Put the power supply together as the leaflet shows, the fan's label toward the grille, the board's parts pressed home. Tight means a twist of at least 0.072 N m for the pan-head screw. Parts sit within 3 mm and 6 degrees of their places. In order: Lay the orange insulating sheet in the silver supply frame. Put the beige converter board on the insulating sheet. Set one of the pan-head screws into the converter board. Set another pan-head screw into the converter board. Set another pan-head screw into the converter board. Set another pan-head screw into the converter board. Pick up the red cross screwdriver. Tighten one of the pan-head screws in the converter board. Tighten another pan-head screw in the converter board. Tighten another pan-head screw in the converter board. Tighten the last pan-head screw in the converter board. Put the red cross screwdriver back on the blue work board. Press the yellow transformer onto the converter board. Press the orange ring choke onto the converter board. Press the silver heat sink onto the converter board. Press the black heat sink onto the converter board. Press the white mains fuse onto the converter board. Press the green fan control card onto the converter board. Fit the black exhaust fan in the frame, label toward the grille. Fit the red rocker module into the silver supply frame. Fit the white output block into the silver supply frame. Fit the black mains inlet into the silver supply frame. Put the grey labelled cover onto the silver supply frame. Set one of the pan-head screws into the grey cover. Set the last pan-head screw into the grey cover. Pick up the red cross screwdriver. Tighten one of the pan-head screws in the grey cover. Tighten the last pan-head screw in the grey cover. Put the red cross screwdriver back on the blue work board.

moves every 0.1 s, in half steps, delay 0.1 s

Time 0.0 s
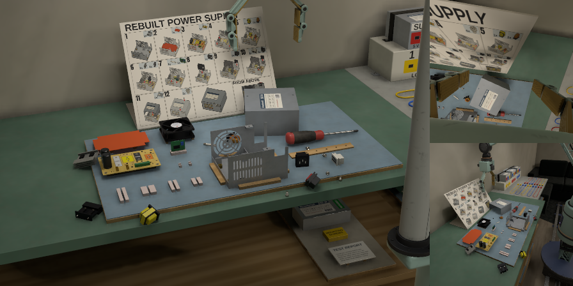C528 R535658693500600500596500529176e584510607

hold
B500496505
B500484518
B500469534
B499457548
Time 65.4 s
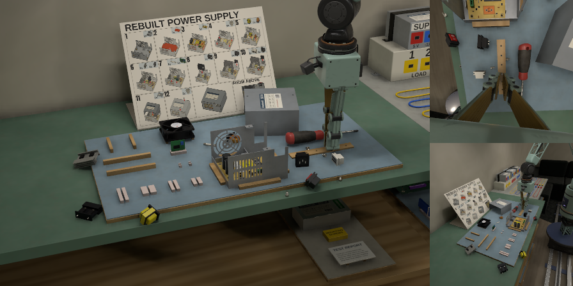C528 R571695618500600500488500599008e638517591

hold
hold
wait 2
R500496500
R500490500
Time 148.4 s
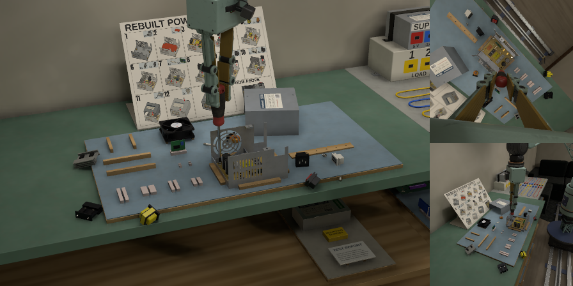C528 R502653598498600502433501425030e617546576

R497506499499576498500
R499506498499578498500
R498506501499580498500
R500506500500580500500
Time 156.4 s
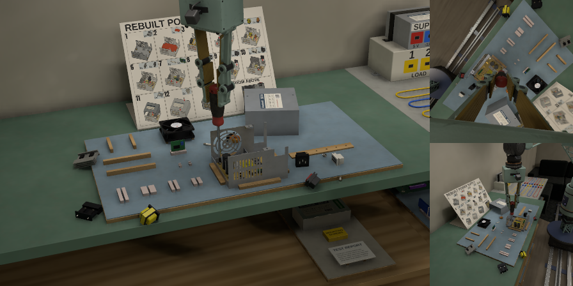C528 R500653599502600501434501575030e614552578

R498506501500584500500
R498506501500584500500
R499506503498584501500
R499506503498584501500
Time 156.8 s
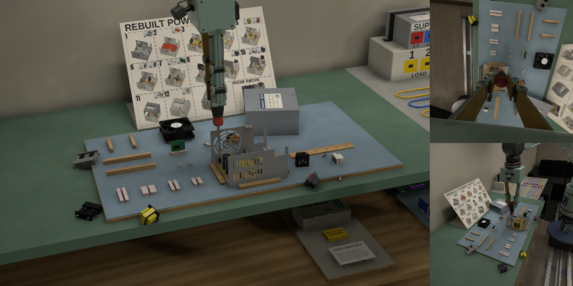C528 R500653599503600499491501600030e613554579

R501506502499584503500
R501506502501584502500
R501506502501582502500
R499506503500582500500
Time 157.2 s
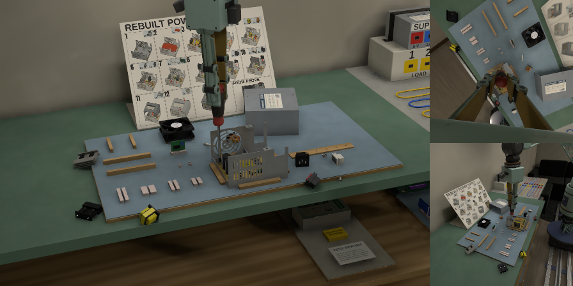C528 R501653599501600498551501586030e614552579

R499506503500580500500
R502506503501580502500
R503506501501582502500
R503506501501582502500
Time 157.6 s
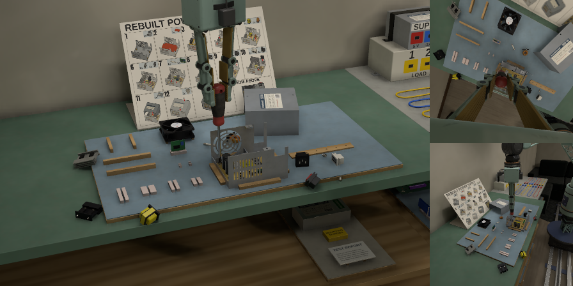C528 R501653600500600497591501542030e616550580

R501506502500582500500
R503506501500582500500
R503506501500582500500
R502506499502582499500
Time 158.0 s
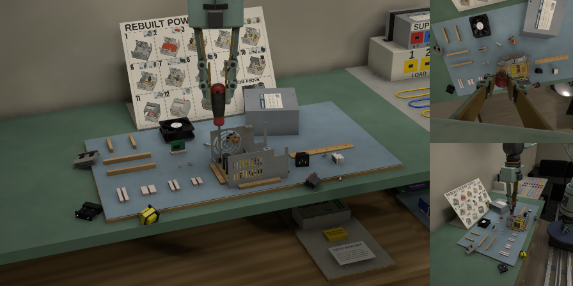C528 R502653600498600498598501482030e617547580

R502506499502582499500
R502506499502580499500
R502506499500582500500
R499506498499582498500
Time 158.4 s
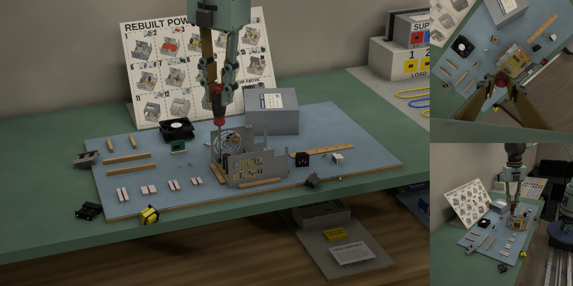C528 R502653599497600499570501429030e618546579

R499506498502582499500
R501502497502566499500
R500494500500534500500
R501490502500494500500
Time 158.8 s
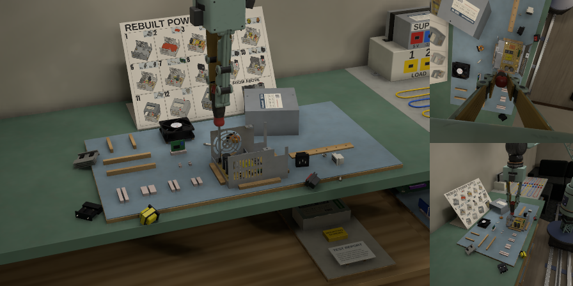C528 R502653599498600500532501405030e618546578

R501490502500454500500
R498496501500430500500
R499500503500424500500
R499500503500422500500
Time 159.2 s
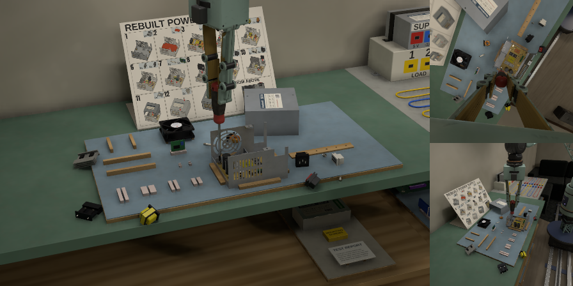C528 R502652599498600499571501429030e618546579

R499498503500422500500
R498500501500422500500
R498500501500422500500
R497500502500420500500
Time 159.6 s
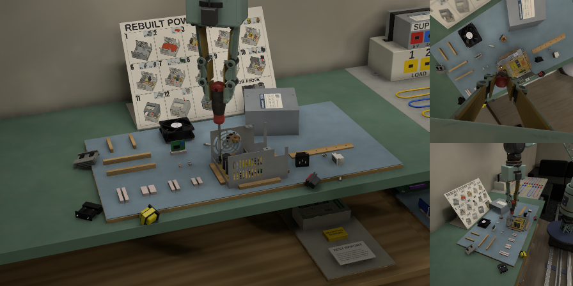C528 R502652599499600498598501482030e617547579

R497500502500422500500
R498500501500422500500
R498500501500422500500
R498500501500420500500
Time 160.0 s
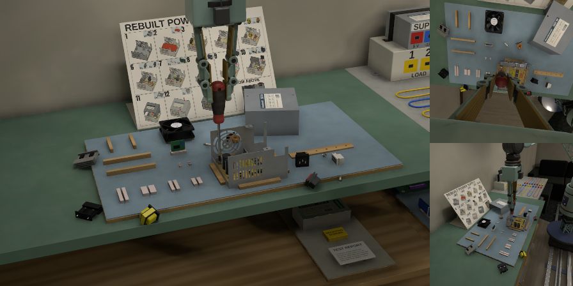C528 R501651600500600498591501541030e616549580

R497502499500422500500
R497500499500422500500
R497498499500420500500
R499498498500418500500
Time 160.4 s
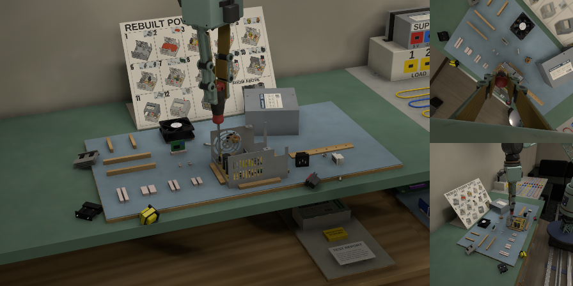C528 R501652600501600498551501586030e615552580

R499500498500418500500
R499502498500418500500
R498500497500418500500
R498498497500420500500
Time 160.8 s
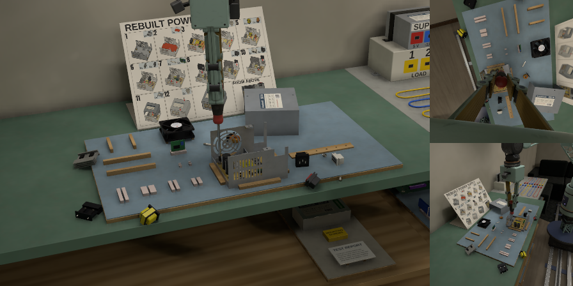C528 R500652599502600499490502600030e614553579

R499500498500420500500
R501502497500418500500
R501500497500418500500
R501498497501418502500
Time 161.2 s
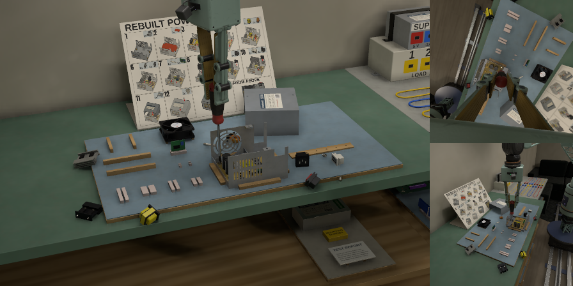C528 R500652599503600500434502575030e614553578

R501500497500418500500
R502498496500418500500
R501500497500418500500
R502498499500420500500
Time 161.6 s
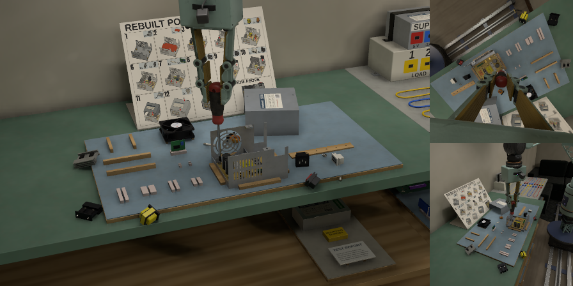C528 R501652598502600502402501521030e614551577

R503498501500422500500
R504500500500430500500
R502508499498458501500
R500516500
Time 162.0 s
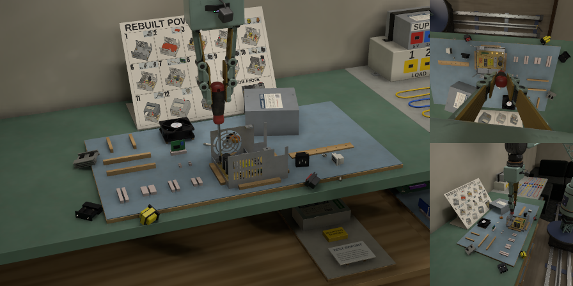C528 R501652598501600502404501473030e616549577

R500512500
R500506500500500500500
hold
R500506500
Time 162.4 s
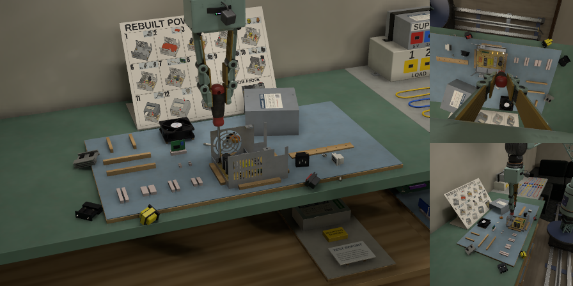C528 R501653598501600502404501472030e615549577

R500506500500508500500
R498506501500538500500
R497506502499568498500
R497506502499580498500
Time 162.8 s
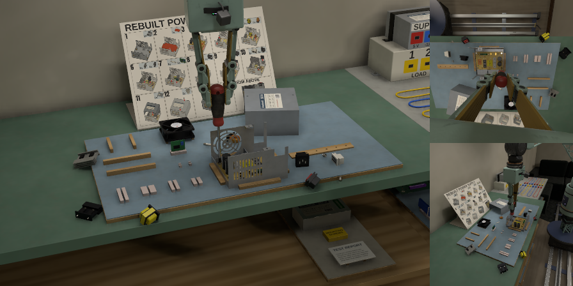C528 R501653598502600502400502499030e614551577

R498506501500582500500
R500506500500580500500
R501506502500580500500
R499506503500582500500
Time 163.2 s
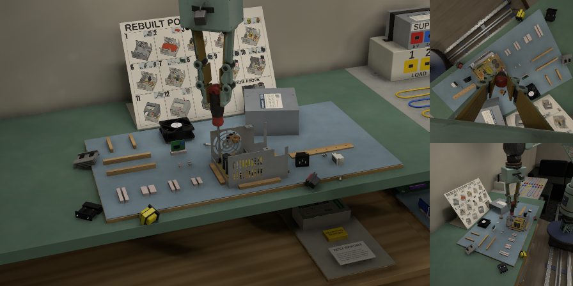C528 R500653599502600501417501556030e614552578

R499506503500582500500
R499506503500582500500
R501506502500582500500
R500506500500582500500
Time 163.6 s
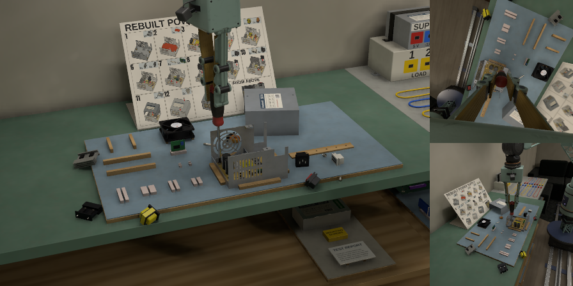C528 R501653599502600499465502593030e614552579

R500506500500582500500
R501506502500580500500
R501506502500580500500
R501506502500582500500
